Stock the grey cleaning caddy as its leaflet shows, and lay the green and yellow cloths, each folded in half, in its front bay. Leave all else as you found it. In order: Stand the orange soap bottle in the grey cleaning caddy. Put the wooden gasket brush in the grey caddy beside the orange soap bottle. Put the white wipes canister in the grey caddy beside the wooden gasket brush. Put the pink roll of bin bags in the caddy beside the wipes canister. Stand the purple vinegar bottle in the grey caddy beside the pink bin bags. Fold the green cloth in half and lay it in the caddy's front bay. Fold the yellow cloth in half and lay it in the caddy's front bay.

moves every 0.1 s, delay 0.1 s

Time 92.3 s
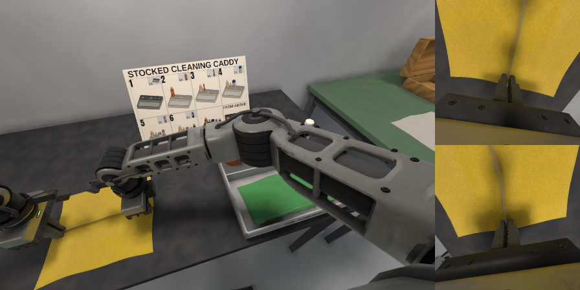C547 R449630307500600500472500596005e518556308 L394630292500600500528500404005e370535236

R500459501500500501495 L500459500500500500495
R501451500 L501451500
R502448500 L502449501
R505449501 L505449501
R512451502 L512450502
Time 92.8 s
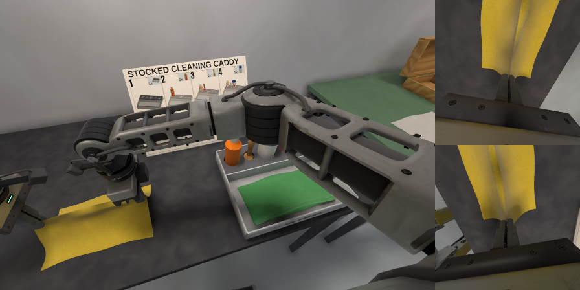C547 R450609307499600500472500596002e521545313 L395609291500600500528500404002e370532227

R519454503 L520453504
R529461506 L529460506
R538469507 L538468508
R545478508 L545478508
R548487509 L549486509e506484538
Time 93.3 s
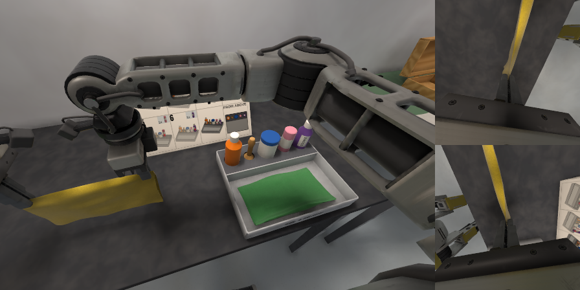C547 R462586309499600500472499596002e534533319 L407586294499600500528500404002e370528232

R550494509499501499500 L550494509e510482542
R551499509 L551498510
R552501509 L552501510
R552502509 L552501509
R551501509 L551501509
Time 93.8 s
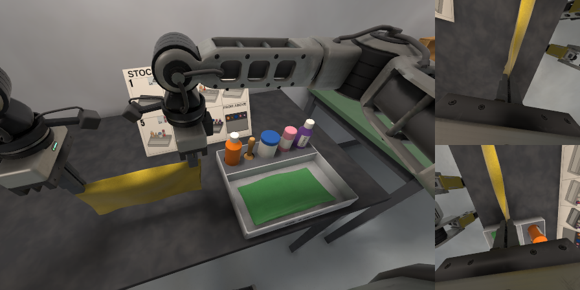C547 R489582314499600500473500596002e561532321 L434582298499600500528500404002e377520256

R551501508 L551501509
R551501509 L551501509e534493542
R551501510 L551501510e540492540
R551501510 L550501512e541494536
R550501511 L550501512
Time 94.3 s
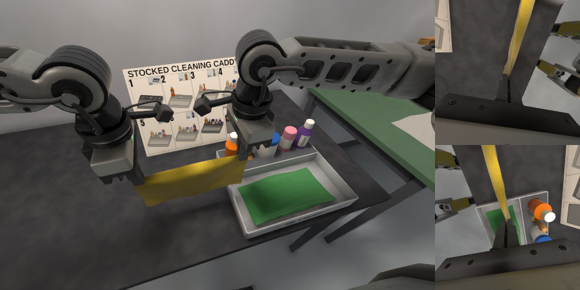C547 R517582319499600500473500596002e589533312 L462582303499600500528500404002e395516280

R550501514 L550501514
R550501515 L550501515
R549501517 L549501517
R548501518 L548501519
R548502520 L547501521
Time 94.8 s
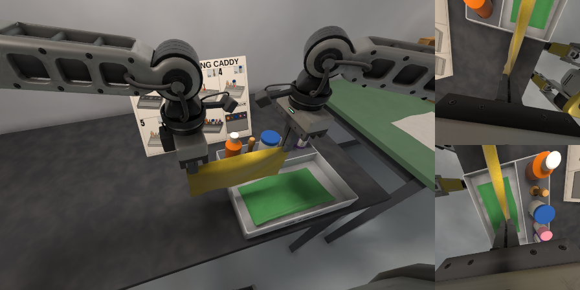C547 R544583326499600500473500596002e610534295 L489583311499600499528500404002e420516295

R547502522 L546502522
R546502523 L545502523
R543501523 L543502523
R535501519 L534501520
R525501513 L524500515
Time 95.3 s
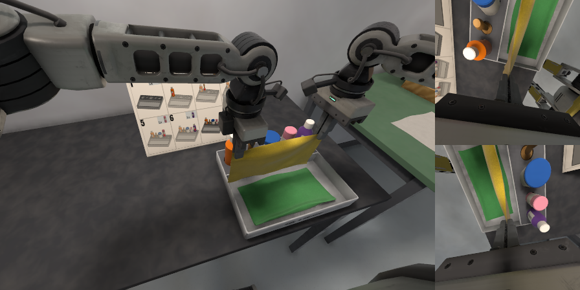C547 R570584337499600499473500596002e618534284 L514584322499600499528499404002e447520300

R513500507 L512500508
L503500503
hold
hold
hold
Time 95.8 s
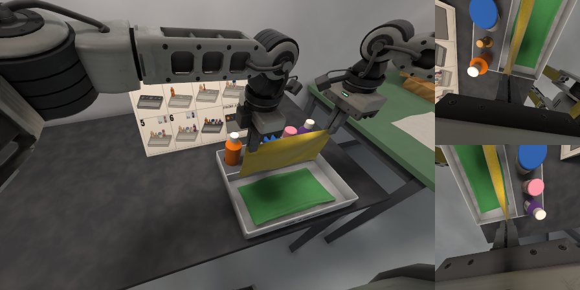C547 R577584341500600500473500596002e619534283 L521584326500600500528500404002e455522299

hold
hold
hold
hold
hold
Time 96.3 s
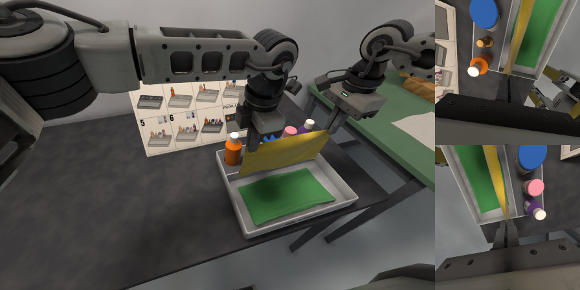C547 R576584341500600500473500596002e619534283 L521584326500600500528500404002e455522299

hold
hold
R499513501 L500513501
R499527502500499500500 L500527501
R500533501 L500533500
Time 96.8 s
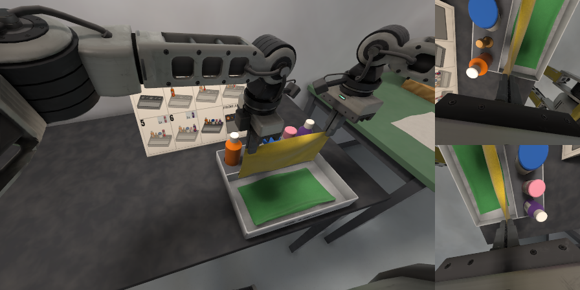C547 R576588341500600499472501596002e619534283 L521588326500600500528500404002e455523299

R501531498 L501531497
R503527492 L502528492
R504523487 L503523487
R505520484 L504520484
R505519482 L505519481
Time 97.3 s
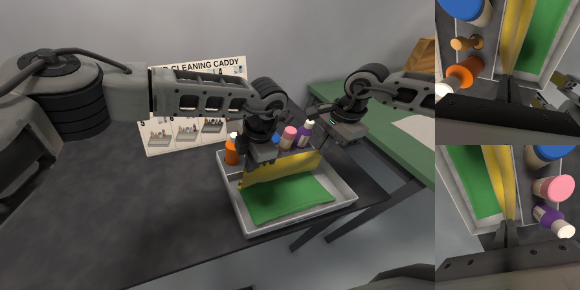C547 R577603337500600500472500596002e619537281 L522603322500600500528500404002e456531300

R505518481 L506518481
R506518481 L506517481e504504499
R506518482 L506518481
R505518482 L505518482
R505518481 L505518482
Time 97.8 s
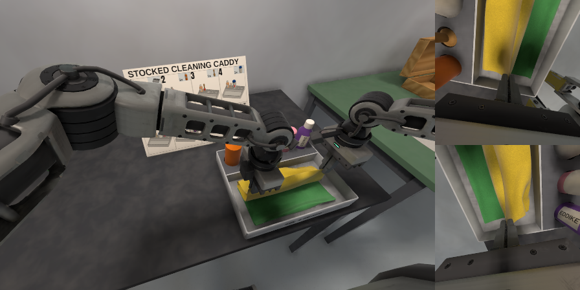C547 R580613327500600500472500596002e623537274 L525613312500600500528500404002e458534299

R506518481 L505518481
R506518481 L506518481
R505518481 L505518482e505514498
R505517483 L505517482e502521497
R504515485 L504514485e501520497
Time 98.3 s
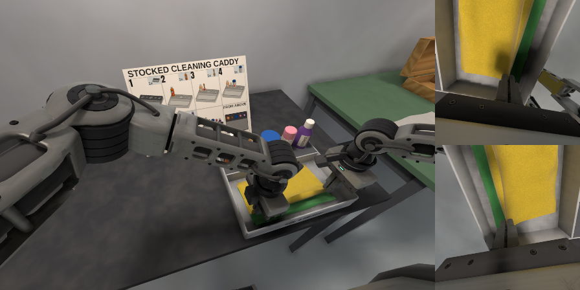C547 R583622317500600500472500596002e625536268 L528622302499600500528500404002e461539298

R503508491 L503508491e500511498
R501503497 Le500505499
hold
hold
R500500500500500500518 L500500500500500500518
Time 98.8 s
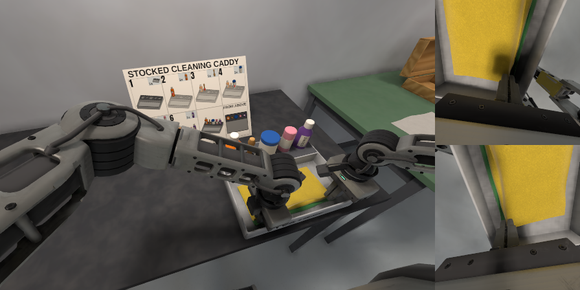C547 R584626314500600500472500596002e625536266 L529625298500600500528500404002e461546297

L500500500
hold
hold
R500498500 L500498500
R500488500 L500488500
R500476500 L500476500
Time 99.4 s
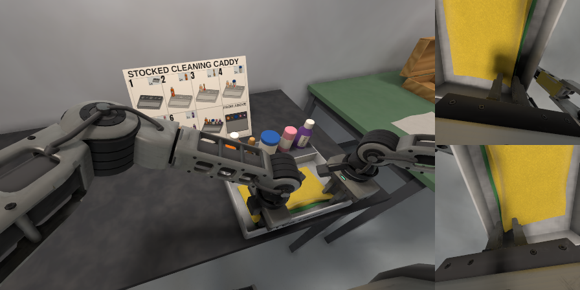C547 R584625314500600500472500596020e625536266 L529625298500600500528500404020e461546297

R500464500 L500464501
R500458500 L499458500
R500459500 L499459500
R500466500 L500466500
R500481500 L501480500
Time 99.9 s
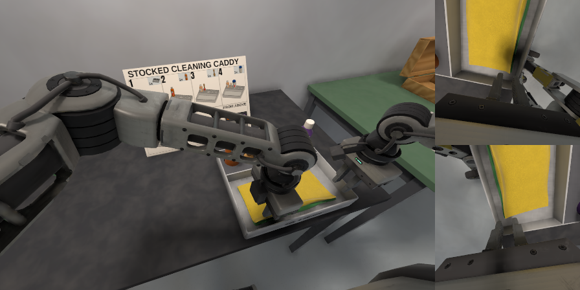C547 R584607314500600500472500596020e627532260 L528607299500600500528500404020e458535299

R500494500
hold
hold
R503490495500500500540e502500491 L494491498500500500540
R508479489500500500540e503498482 L487480496500500500540
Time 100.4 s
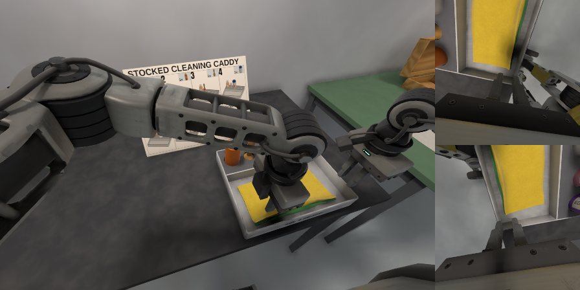C547 R584601314500600500472500596021e627531258 L528601298500600500528500404020e458533299

R513471481500500500540e503496470 L479471494500500500540
R516469476500500500540 L474469492500500500540
R519470472500500500540 L469470491500500500540
R521473470500500500517 L466472490499500500519
R522477468 L465476490
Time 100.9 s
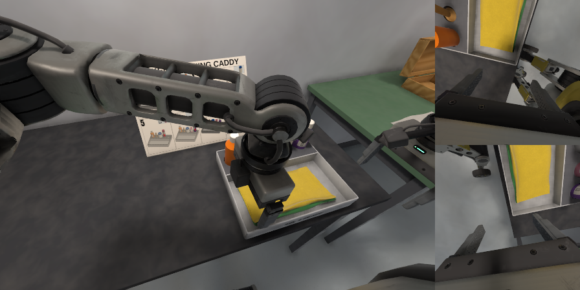C547 R592586302500600501472499596110e628529241 L515586295500600500528500404110e445524300

R522480468 L466480490
R518485474e490500465 L471486492
R513490481e492503475 L478491494
R507496490 L488495497
R503499497
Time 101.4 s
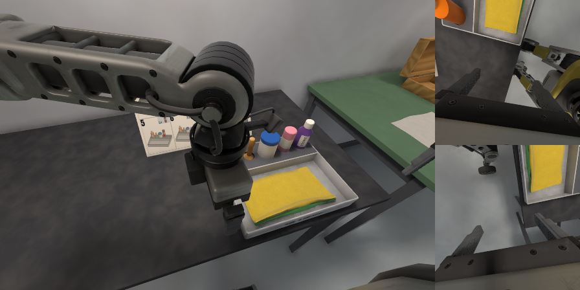C547 R601577288500600501472499596110e623528220 L500578291500600500528500404110e429519298

hold
hold
hold
hold
hold
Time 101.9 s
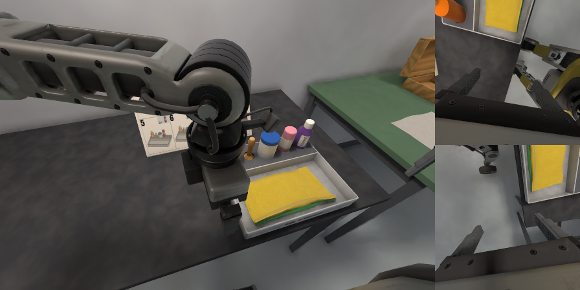C547 R601577288500600500472500596110e623528219 L500577290500600500528500404110e428519298

hold
hold
hold
hold
